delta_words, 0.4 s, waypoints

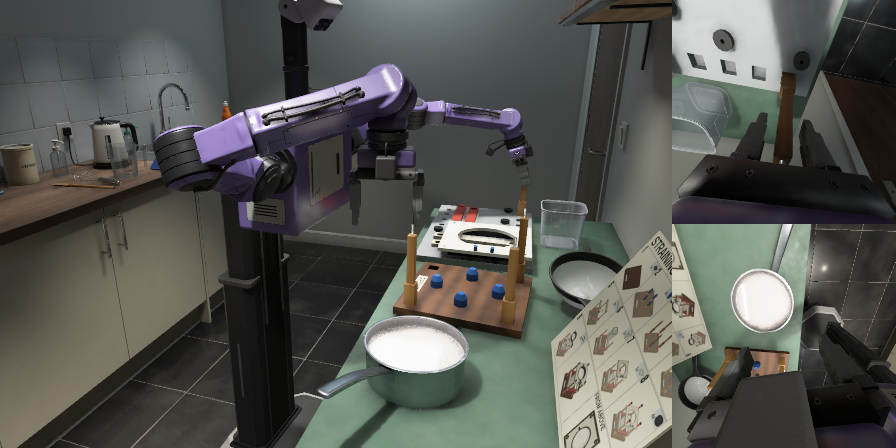R 82 274 829, 0 100 0, -99 0 14, 94. L 647 430 1685, 32 94 -12, 34 0 94, 46. Base. Camera 578, -1 32 95, 100 2 0

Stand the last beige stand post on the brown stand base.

R right 0 tipaway 0 L down 2 tipaway 0 B500500500
